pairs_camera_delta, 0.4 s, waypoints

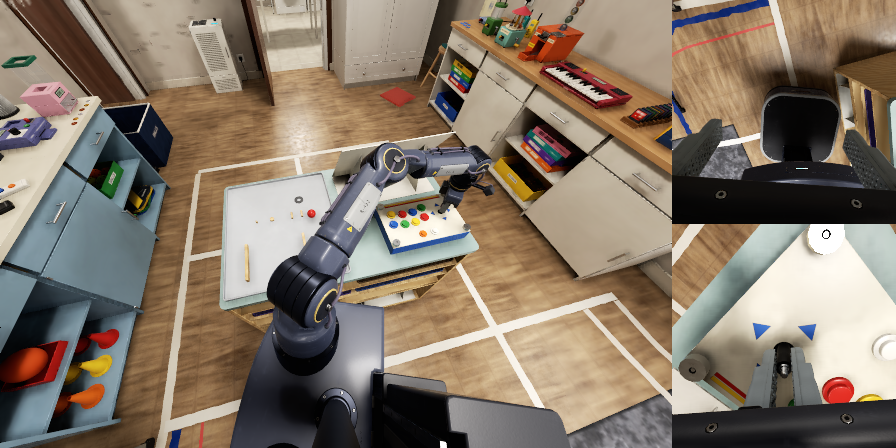R 404 -61 848, 0 55 84, -43 76 -50, 12. L -467 332 234, 0 55 83, 12 -83 55, 110. Base. Head -83 57. Camera 755, 0 -55 -83

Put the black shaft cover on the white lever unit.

R: position x=+0 y=+0 z=+0 rotation rx=-0.1 ry=-0.1 rz=+0.0 grip=+12 | L: position x=+0 y=+0 z=+0 rotation rx=+0.0 ry=+0.1 rz=+0.0 | base forward=+0 left=+0 turn_left=+0.0 | head pan=+0.1 tilt=+0.0
